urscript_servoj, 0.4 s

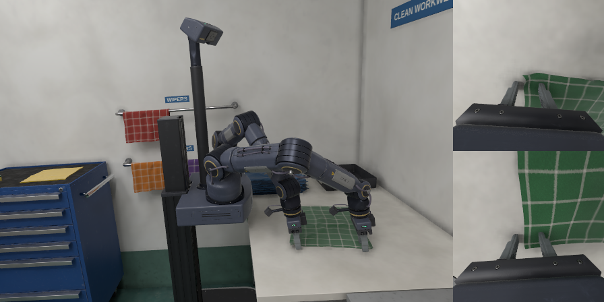R joints 42 64 41 83 -74 50 38, 559 -309 815, 15 4 -99, 15 99 7, 42. L joints -72 88 -19 67 3 44 55, 330 -272 815, 15 4 -99, 15 99 7, 42. Torso joints 579. Base. Camera 120 -1312 1420, -3 97 -22, 100 2 -7
servoj([0.7282, 1.1227, 0.7176, 1.4490, -1.2986, 0.8750, 0.6683]) # right
rq_move(158) # right
servoj([-1.2520, 1.5308, -0.3249, 1.1616, 0.0547, 0.7653, 0.9609]) # left
rq_move(158) # left
set_torso([0.579])
set_base([0.000, 0.000, 0.0000])

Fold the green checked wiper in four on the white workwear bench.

servoj([0.7244, 1.1297, 0.7145, 1.4442, -1.2989, 0.8722, 0.6696]) # right
rq_move(172) # right
servoj([-1.2492, 1.5341, -0.3249, 1.1634, 0.0538, 0.7619, 0.9592]) # left
rq_move(172) # left
